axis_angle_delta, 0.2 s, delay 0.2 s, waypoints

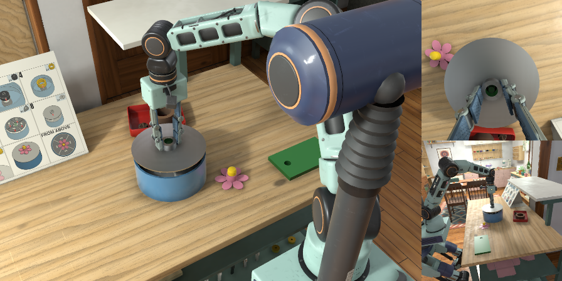R 503 141 136, -1 1 -100, 0 100 1, 38. Camera -370 543 932, 65 -40 -64, -53 -85 -1

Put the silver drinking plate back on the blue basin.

position: 0.0 0.0 -1.6; rotation: -0.84 0.44 0.31 0.4; gripper: 0.0
